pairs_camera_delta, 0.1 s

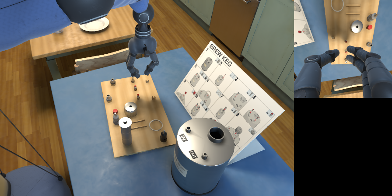R -22 -115 1033, -4 70 71, -98 10 -14, 20, tips 0 -22 177, 15 20 178, -15 21 178. Base. Camera 845, 0 -68 -73

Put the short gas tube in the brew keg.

position x=-20 y=-16 z=+48 rotation rx=+0.6 ry=+1.0 rz=-0.4 thumb thumb_x=+0 thumb_y=+0 thumb_z=+0 index index_x=+0 index_y=-1 index_z=+0 middle middle_x=+0 middle_y=+0 middle_z=+0 | base forward=+0 left=+0 turn_left=+0.0
